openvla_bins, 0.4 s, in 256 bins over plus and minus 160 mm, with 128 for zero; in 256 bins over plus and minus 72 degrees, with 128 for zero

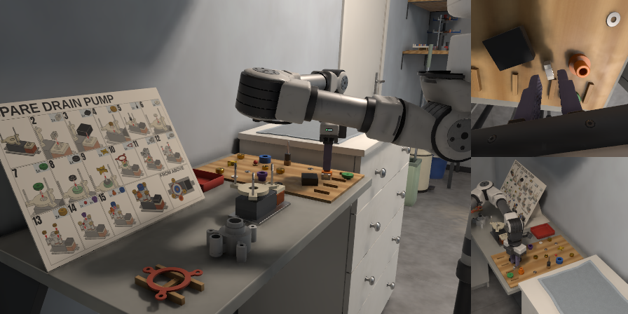R 252 20 1146, -1 97 25, 22 -25 94, 22. Base. Camera 363, 1 -97 -26

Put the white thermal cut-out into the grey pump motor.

127 136 130 128 126 128 51 128 128 128
